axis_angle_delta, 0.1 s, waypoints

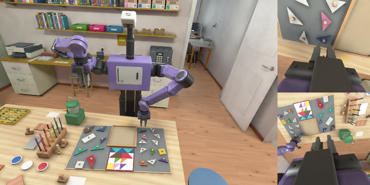R 434 -228 521, 0 0 -100, 0 -100 0, 23. L 270 125 86, 0 0 -100, 5 -100 0, 23. Base. Camera 1161 67 907, -86 1 -51, -1 100 4

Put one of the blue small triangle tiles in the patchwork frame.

right position: 0.4 0.4 -8.4; rotation: 0.82 -0.37 0.43 0.2
left position: 0.0 0.0 -0.7; rotation: 0.70 -0.54 0.47 0.6
base: 0.0 0.0 0.0
